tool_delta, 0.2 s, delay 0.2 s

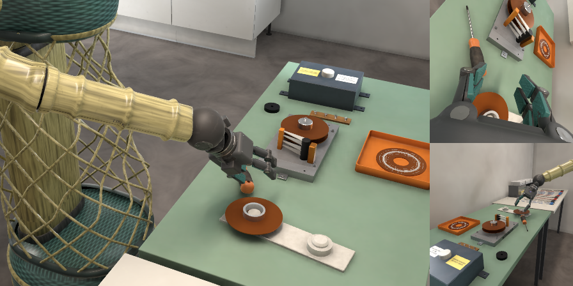R 118 790 1114, 53 73 43, 84 -42 -34, 68. Camera 1701, 2 54 84, 100 -3 0

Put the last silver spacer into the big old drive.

R441513483526452531500
